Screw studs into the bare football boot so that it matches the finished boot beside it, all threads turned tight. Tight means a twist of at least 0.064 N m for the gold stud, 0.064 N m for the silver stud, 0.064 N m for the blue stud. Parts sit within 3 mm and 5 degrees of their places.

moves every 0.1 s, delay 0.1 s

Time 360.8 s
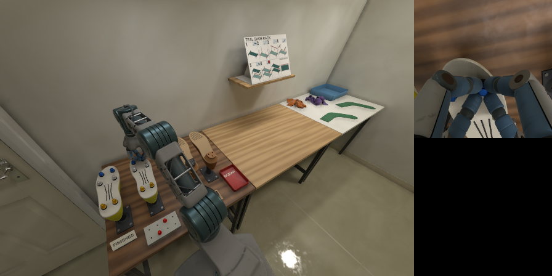C540 R412650388500600500588500453010t500486656i515500656m500515656r485500656e463577337

Ri485502492r515502492
Ri485502492r515502492
R501499500t500503498i491501495m500492496r509501495
R501498501500501500500t500501499i498500499m500499499r502500499
R501498501500502500500t500498500i502500500m500502500r498500500
R501498501500500500500t500496500i504500500m500504500r497500500
R500499501500490500500t500497500
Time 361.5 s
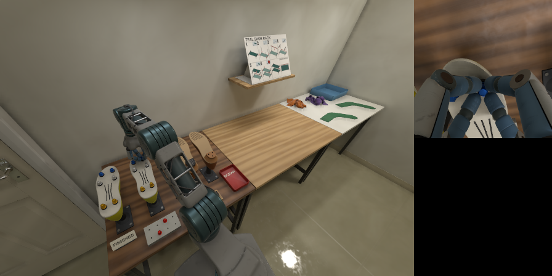C540 R412650389499600500587500452013t500484656i517500657m500516656r482500657e463576337

R500500500500469500500
R500500500500451500500i501500500
R501500500500444500500t500499500i501500500m500501500r499500500
R500500500500443500500t500498501i501500501m500502501r498500501
R500500500500442500500t500497501i502500501m500503501
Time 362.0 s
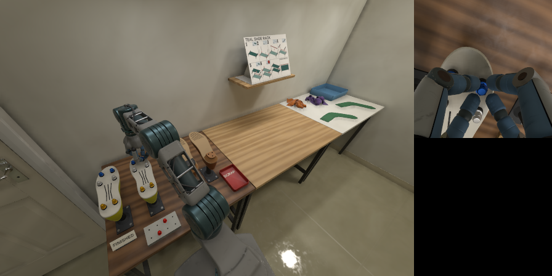C540 R412649389500600500598500519019t500481656i520500657m500519656r481500657e464577338

R500500500500442500500r498500501
R500500500500442500500
R500500500500442500500
R500500500500443500500r499500500
R500500500500443500500
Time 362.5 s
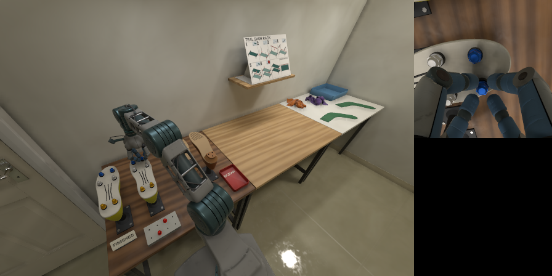C540 R412649389500600500533500594024t500478657i521500657m500522657r479500658e465578340

R500500500500443500500
R500500500500442500500
R501500500500442500500
R501500500500442500500
R500500500500443500500
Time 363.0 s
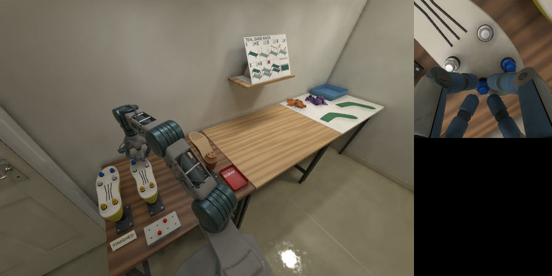C540 R412650389500600500436500577024t500478657i521500657m500522657r478500658e467579342

R500500500500443500500
R500500500500442500500
R500500500500442500500
R500500500500443500500e504506504
R500500500500443500500
